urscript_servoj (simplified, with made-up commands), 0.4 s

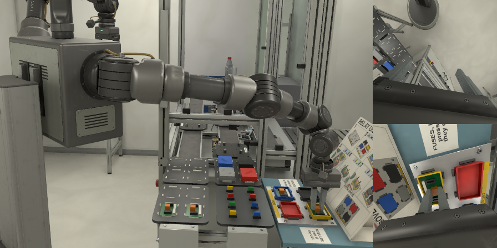R joints 84 34 -129 35 -58 30 57, 612 -538 29, 0 0 -100, -70 72 -1, 15. L joints -19 142 49 127 -67 47 169, 375 295 436, 0 0 -100, 0 100 0, 110. Torso joints 936. Base. Camera -469 -1084 598, 66 71 -26, 74 -68 2
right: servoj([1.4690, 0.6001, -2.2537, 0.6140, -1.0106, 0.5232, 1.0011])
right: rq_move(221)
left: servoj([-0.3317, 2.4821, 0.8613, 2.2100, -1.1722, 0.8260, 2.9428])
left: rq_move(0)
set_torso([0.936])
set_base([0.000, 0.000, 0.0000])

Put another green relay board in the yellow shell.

right: servoj([1.4585, 0.5814, -2.2744, 0.5793, -1.0097, 0.5545, 0.9955])
right: rq_move(185)
left: servoj([-0.3328, 2.4846, 0.8616, 2.2070, -1.1720, 0.8273, 2.9420])
set_base([0.000, 0.000, 0.0003])
